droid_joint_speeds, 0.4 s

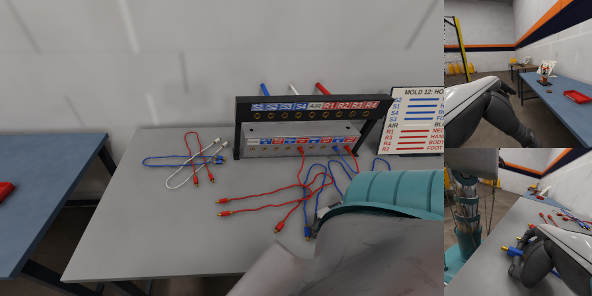R joints -39 33 43 76 97 -94 -86, 74 -469 818, -24 40 -89, 76 64 8, 2, tips 18 36 105, 21 62 107, 6 44 64. L joints -36 42 38 134 19 -48 86, 394 476 1064, 68 -21 -70, -52 -82 -25, 72, tips 15 12 123, 16 -106 124, 6 -44 74. Torso joints 386. Base. Head -42 42. Camera 106 -56 1449, 55 -50 -67, -67 -74 0

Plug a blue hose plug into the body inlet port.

[-0.20, -0.02, 0.22, 0.35, 0.11, -0.09, 0.24, 1.00, -0.002, -0.024, 0.015, -0.003, 0.019, 0.016, 0.000, 0.002, -0.003, 0.00, 0.00, 0.00, 0.00, 0.00, 0.00, 0.00, 0.25, 0.000, 0.000, 0.000, 0.000, 0.000, 0.000, 0.000, 0.000, 0.000, 0.000, 0.000, 0.000, 0.000, 0.00, 0.00]
